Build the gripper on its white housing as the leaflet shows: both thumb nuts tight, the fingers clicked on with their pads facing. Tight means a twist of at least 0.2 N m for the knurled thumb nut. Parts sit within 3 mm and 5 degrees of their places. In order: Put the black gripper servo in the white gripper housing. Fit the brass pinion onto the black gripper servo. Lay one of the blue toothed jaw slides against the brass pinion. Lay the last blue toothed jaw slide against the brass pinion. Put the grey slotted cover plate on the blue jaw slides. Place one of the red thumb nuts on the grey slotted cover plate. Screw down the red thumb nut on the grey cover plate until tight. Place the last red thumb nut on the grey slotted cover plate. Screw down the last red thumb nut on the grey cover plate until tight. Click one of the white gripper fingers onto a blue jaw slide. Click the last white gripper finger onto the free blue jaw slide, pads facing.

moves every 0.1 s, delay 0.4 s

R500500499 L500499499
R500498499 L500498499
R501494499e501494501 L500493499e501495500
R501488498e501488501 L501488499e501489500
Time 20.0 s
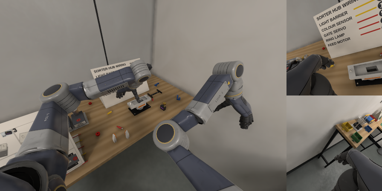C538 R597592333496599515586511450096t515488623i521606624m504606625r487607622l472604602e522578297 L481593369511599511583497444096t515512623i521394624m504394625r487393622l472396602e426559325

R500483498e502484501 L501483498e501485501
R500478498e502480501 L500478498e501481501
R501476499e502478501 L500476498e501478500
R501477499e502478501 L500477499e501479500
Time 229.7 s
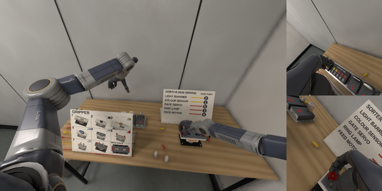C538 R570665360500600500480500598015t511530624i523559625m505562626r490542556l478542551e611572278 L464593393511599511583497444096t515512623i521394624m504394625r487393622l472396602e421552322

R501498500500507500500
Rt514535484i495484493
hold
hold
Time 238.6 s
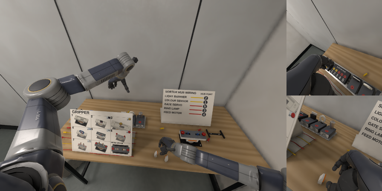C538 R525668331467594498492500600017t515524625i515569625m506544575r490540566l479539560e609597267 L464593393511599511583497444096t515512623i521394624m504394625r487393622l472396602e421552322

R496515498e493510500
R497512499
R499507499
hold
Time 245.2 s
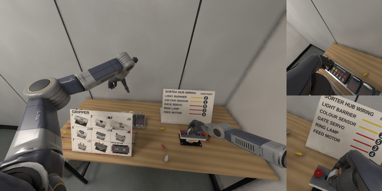C538 R580659358468595505513499599002t515535624i516561625m506544563r490543555l478542550e618571266 L464593393511599511583497444096t515512623i521394624m504394625r487393622l472396602e420552321

Rt501505499i501495499
R500490498t500499500i500501500
R501482498t500498500i500502500e502491498
R504477497t500496499i500503499e504489494
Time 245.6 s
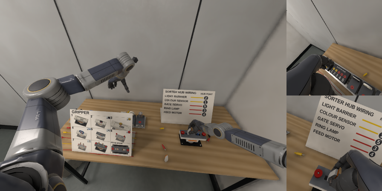C538 R580659358468595505513499599002t515535624i516561625m506544563r490543555l478542550e618571266 L463593393511599511583497444096t515512623i521394624m504394625r487393622l472396602e420552321

R509477497t500496500i500503500e505492491
R512481497t500493500i500505500m500501504r500498504l500498504e505497490
R512486497i499503500m500499506l501497504e504502492
R508493498m500500507r500498507l500499504e502503495
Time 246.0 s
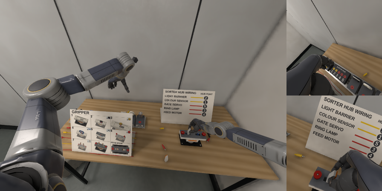C538 R581654358468595506513499599006t515533624i516563625m506544563r490543555l478542550e620567264 L464593393511599511583497444096t515512623i521394624m504394625r487393622l472396602e420552321

R502497499m500500503r500500504l501500502e500503500
Rm500500502r500500503l500500502e499501502
Rm500500502r500500502
R498497498t500498500i500501500r500500502l500500502
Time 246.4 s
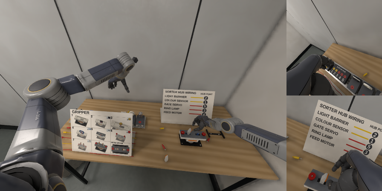C538 R586646358468595506514499599014t515527624i515568625m506544567r490541559l478540554e622566260 L464593393511599511583497444096t515512623i521394624m504394625r487393622l472396602e420552322

R494494494500503500500m500500502r500500502
R490490489500506500500m500500502r500500502l501500502
R485493486500508500500m500500502e495472507
R482499484499509500500m500500502r500499501e498489502
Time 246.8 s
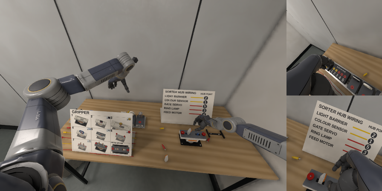C538 R586646358468595506513499599015t515526624i515568625m506544570r490541563l478540556e622566260 L464593393511599511583497444096t515512623i521394624m504394625r487393622l472396602e420552322

R481502484499509501500m500500502l500500501
R483503485500510501500
R478507479500513500500
R468512471499518500500e500548494
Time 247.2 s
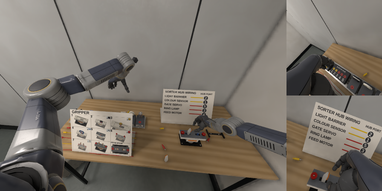C538 R581644353469595508523499597017t514524624i515569625m506544572r490541565l479540558e621556261 L464593393511599511583497444096t515512623i521394624m504394625r487393622l472396602e420552322

R460514466500522500500l501499501e492552503
R457517464500523500500e484553511
R457520464500524500500e475552520
R458522464500524500500e467551524
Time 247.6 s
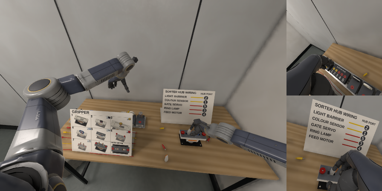C538 R572646345470595513540500592017t514524624i515569625m506543574r490540566l478540559e623572256 L464593393511599511583497444096t515512623i521394624m504394625r487393622l472396602e420552322

R461523465499521500500e462548522
R466524469499518499500e461543518
R474523476499514499500e466534511
R483520484499509500500e476522505
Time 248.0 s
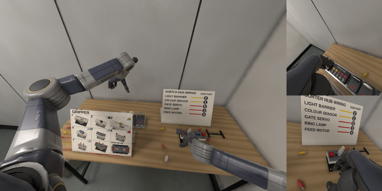C537 R554654330476594524570500571017t514524624i515569625m506543574r490540566l479539560e613595263 L464593394511599511583497444096t515512623i521394624m504394625r487393622l472396602e421552322

R491515491499505500500
R497508496
hold
hold
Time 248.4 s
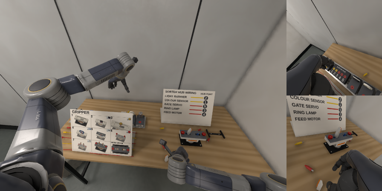C538 R541663319483594528586500552017t514524624i515569625m506543574r490540566l479539560e599610268 L464593394511599511583497444096t515512623i521394624m504394625r487393622l472396602e421552322

R500499499
R499501501
R497506506
R496511508501500500500
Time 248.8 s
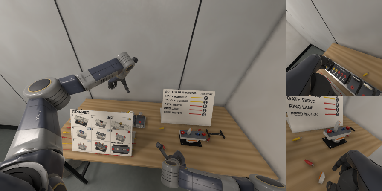C538 R540667318483595528587501549017t514524624i515569625m506543574r490540566l479539560e598611268 L464593394511599511583497444096t515512623i521394624m504394625r487393622l472396602e421552322

R496514507
R497516505
R498516503
R498515502e495502503
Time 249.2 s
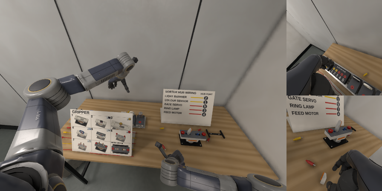C538 R539669320484594529587500549017t514524624i515569625m506543574r490540566l479539560e596612269 L464593394511599511583497444096t515512623i521394624m504394625r487393622l472396602e421552322

R498514501
R499510501500499499500
R500504500
hold
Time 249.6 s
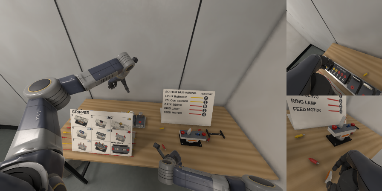C538 R537677322483594529587500549017t514524624i515569625m506543574r490540566l479539560e593614269 L464593394511599511583497444096t515512623i521394624m504394625r487393622l472396602e421552322

Rt501502500i500498500
Rt501511500i501490500
hold
Rt500507500
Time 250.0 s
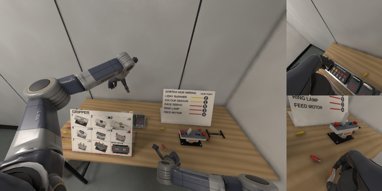C538 R537679323484595528587500550017t515524624i515569625m506543574r490540566l479539560e593615269 L464593394511599511583497444096t515512623i521394624m504394625r487393622l472396602e421552322

Rt500504499i500496499l500500499
Rt500510496i501490496m500500497r500500497l500500498
Rt502517494i503483494l501500497
Rt502517494i503483494m500500497r500500497
Rt502517494m500500497r500500497l501501497
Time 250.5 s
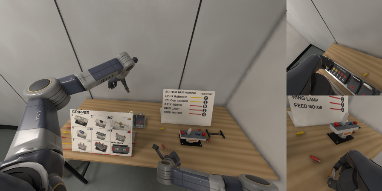C538 R537679323484595529587500550005t515533624i516561625m506544574r490540566l479539560e593615269 L464593394511599511583497444096t515512623i521394624m504394625r487393622l472396602e421552322

Rt502518494m500500497r500500497
Rm500500497r500500497l500500498
Rm500500497r500500497l500500498
hold
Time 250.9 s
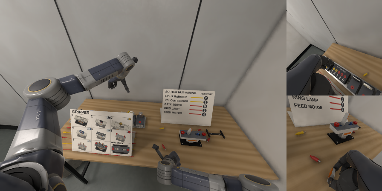C538 R537679323484595529587500550003t515534624i516560625m507544571r490540563l479539557e593615269 L464593394511599511583497444096t515512623i521394624m504394625r487393622l472396602e421552322

Rt502517494i502483493m500500497r500501497l500501498
hold
R501500499i503483493m500500497l500501498
hold
Rm500501498r500501499l500501499
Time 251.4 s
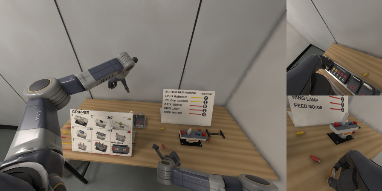C538 R537679323484595529587500550002t515535624i516560625m507544567r490540559l479540554e593615269 L464593394511599511583497444096t515512623i521394624m504394625r487393622l472396602e421552322

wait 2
R503488500r499502499
R507476503500498500500
R517468509500494500500e524478500
R528465514500490500500e534467497
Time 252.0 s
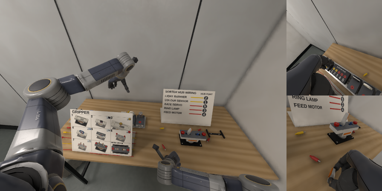C538 R537679323484595529587500550003t515535624i516560625m507545563r490541556l478541551e593615269 L464593394511599511583497444096t515512623i521394624m504394625r487393622l472396602e421552322

R536464518500488500500e541460490
R540464520500486501500e540457483
R542465521500485500500e537455479
R542466522501485500500e531455477
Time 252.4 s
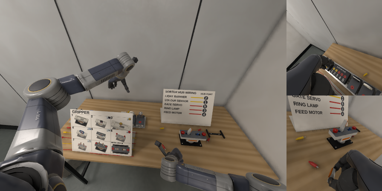C538 R543669326482594528583499555003t515535624i516560625m507545563r490543556l478541551e603606268 L464593394511599511583497444096t515512623i521394624m504394625r487393622l472396602e421552322

R542467522501485500500e525453478
R543468523500485500500
R543471523500485501500
R543474523500484501500
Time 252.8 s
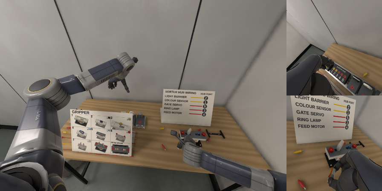C538 R560653335477595523570500572003t515535624i516560625m507545563r490543556l478541551e618586260 L464593393511599511583497444096t515512623i521394624m504394625r487393622l472396602e420552322

R538482520501485500500e501459498
R531489517501487500500
R527493515501489500500
R526500515501489500500
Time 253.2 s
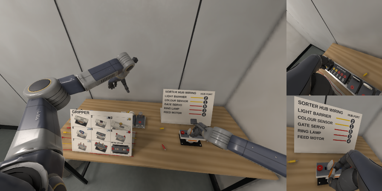C538 R579640346471594517551500586003t515535624i516560625m507545563r490543556l478541551e625565252 L464593394511599511583497444096t515512623i521394624m504394625r487393622l472396602e421552322

R525512515501487500500
R522522512501487500500e499558501
R516532507500489500500
R509536503500492500500
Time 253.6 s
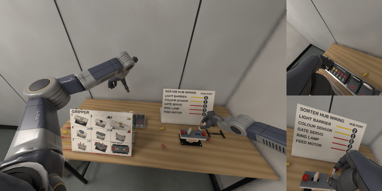C538 R594635354469594512534499594003t515535624i516560625m507545563r490543556l478541551e624557254 L464592393511599511583497444096t515512623i521394624m504394625r487393622l472396602e421552322

R502531501501495499500
R499521499501497499500
R499509499
hold
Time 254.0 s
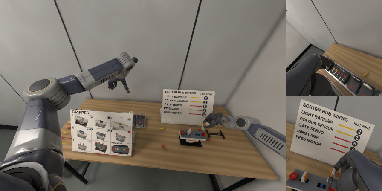C538 R602648359466594506517499599003t515535624i516560625m507545563r490543556l478541551e622581254 L464593393511599511583497444096t515512623i521394624m504394625r487393622l472396602e420553322

R499499499
hold
hold
hold
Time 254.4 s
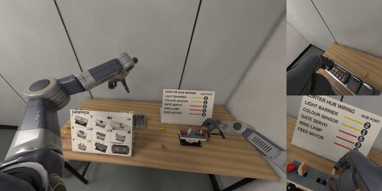C538 R603655359466594506513499599003t515535624i516560625m507545563r490543556l478541551e620586254 L464593393511599511583497444096t515512623i521394624m504394625r487393622l472396602e420552322

R499498499
hold
hold
R495499497499499500500
R491500496
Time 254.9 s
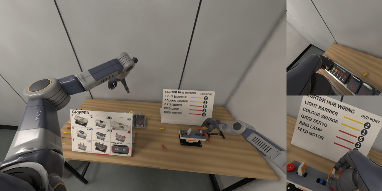C538 R603655359467594506513498599003t515535624i516560625m507545563r490543556l478541551e620586255 L464593393511599511583497444096t515512623i521394624m504394625r487393622l472396602e420552322

R490500497e500497503
R491500497500500501500e500497503
R491500497
R492501497499499500500
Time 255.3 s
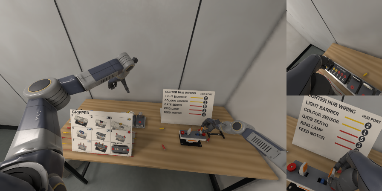C538 R601655358467594505512499599003t515535624i516560625m507545563r490543556l478541551e620585255 L464593393511599511583497444096t515512623i521394624m504394625r487393622l472396602e420552322

R495504497
R497507498500500500500
R499509499
R499508499
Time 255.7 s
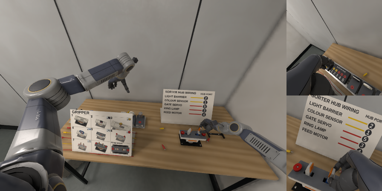C538 R597656357466594504511500599003t515535624i516560625m507545563r490543556l478541551e621584255 L464593393511599511583497444096t515512623i521394624m504394625r487393622l472396602e420552322

R499504499
hold
hold
hold
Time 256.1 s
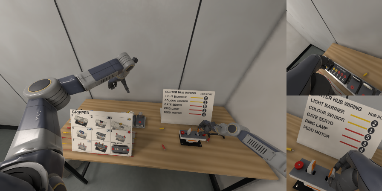C538 R597659357466594504512500599003t515535624i516560625m507545563r490543556l478541551e620586255 L464593393511599511583497444096t515512623i521394624m504394625r487393622l472396602e420552322

R499500498
R499497498
R499497499
hold
hold
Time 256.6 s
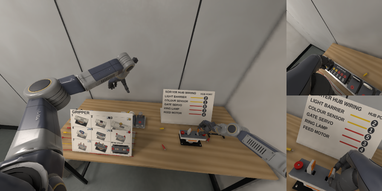C537 R597659357466594504512500599003t515535624i516560625m507545563r490543556l478541551e620586255 L464593394511599511583497444096t515512623i521394624m504394625r487393622l472396602e421553322

hold
hold
R499499499t501509497i501492497
R499498499t501500500i500499500
R500492499t500498500i500501500
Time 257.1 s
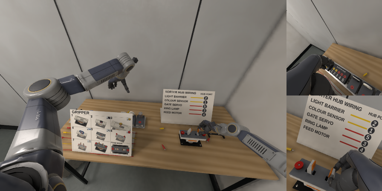C538 R597659357466594504511500599003t515534624i516560625m507545563r490543556l478541551e620586255 L464593393511599511583497444096t515512623i521394624m504394625r487393622l472396602e420552322

R501484499t500497500i500502500
R505477498t500497500i500504500e505485498
R509475497t500494500i500506500m500500502r500499502l500499502
R512480497m500497504r501497503l500499504
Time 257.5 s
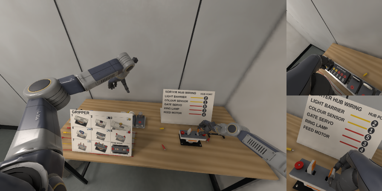C538 R597658357466594504511500599005t515533624i516561625m507545563r490543556l478541551e620586255 L464593393511599511583497444096t515512623i521394624m504394625r487393622l472396602e420552322

R512486498m500498507r500498506l500499503
R508492498m500499507r500499504l501499505
Rm499500506
Rm499501504r500500502l501499504
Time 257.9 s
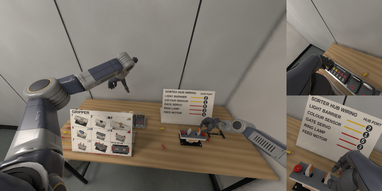C538 R600649357466594504511500599012t515528624i516566625m507545564r490542557l478541552e623580253 L464593393511599511583497444096t515512623i521394624m504394625r487393622l472396602e420552322

Rm500500502r500500502l500500502
Rm500501502r500500502
Rr500500502l500500501
R503496495i499500500r500500502
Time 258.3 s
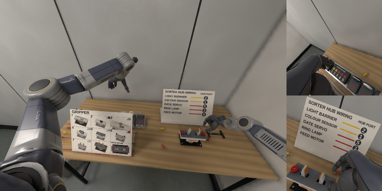C538 R603646356466594504511500599015t515526624i516568625m506543572r490540562l478540557e623579252 L464593393511599511583497444096t515512623i521394624m504394625r487393622l472396602e420552322

R510489489r500500502
R518479482
R526471476e508487477
R528469473e507486476
R527471474e505489478
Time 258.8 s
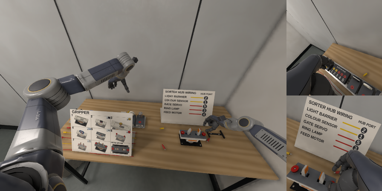C538 R604645355466594504511500599015t515526624i515568625m506544574r490540565l478539559e624579250 L464593393511599511583497444096t515512623i521394624m504394625r487393622l472396602e420552321

R522476479e503492483
R516481485e502493490
R510488490
hold
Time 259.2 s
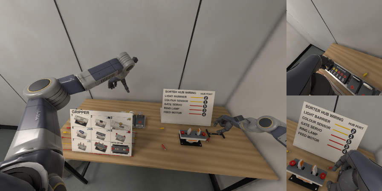C537 R615633345466594504512500599015t515526624i515568625m506544574r490540566l478539560e627573238 L464593393511599511583497444096t515512623i521394624m504394625r487393622l472396602e420552322

hold
hold
R499499499
hold
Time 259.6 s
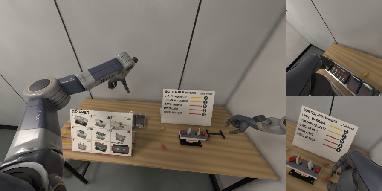C538 R622626339466594504512500599015t515526624i515568625m506544574r490540566l478539560e627571234 L464593394511599511583497444096t515512623i521394624m504394625r487393622l472396602e420552322

hold
hold
hold
hold
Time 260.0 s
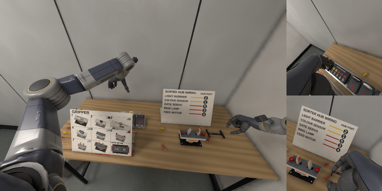C538 R622626339466594504511500599015t515526624i515568625m506544574r490540566l478539560e627571234 L464593394511599511583497444096t515512623i521394624m504394625r487393622l472396602e420552322

hold
hold
hold
hold
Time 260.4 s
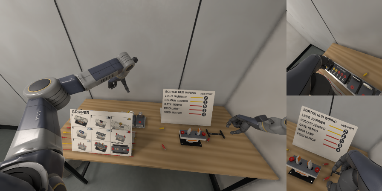C538 R622626339466594504511500599015t515526624i515568625m506544574r490540566l478539560e627571234 L464593394511599511583497444096t515512623i521394624m504394625r487393622l472396602e420552322

done
